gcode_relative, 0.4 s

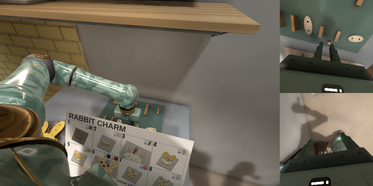R 334 -398 82, 21 1 -98, -83 -52 -18, 91. L 366 334 60, -1 0 -100, 46 -89 -1, 23. Base. Head 40 41. Camera 116 54 605, 57 48 -66, 64 -77 0

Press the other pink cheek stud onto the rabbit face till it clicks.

T2 G91 G1 X1.0 Y-11.9 Z-11.0 A0.2 B0.0 C-1.4 S22.7
